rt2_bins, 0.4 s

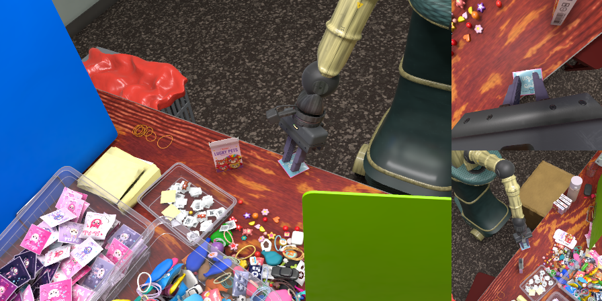R 621 -204 757, 33 -17 -93, -48 -88 -1, 25. Camera 1202 120 1569, -50 -45 -74, -53 84 -15

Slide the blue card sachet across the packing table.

0 126 128 128 129 128 124 197
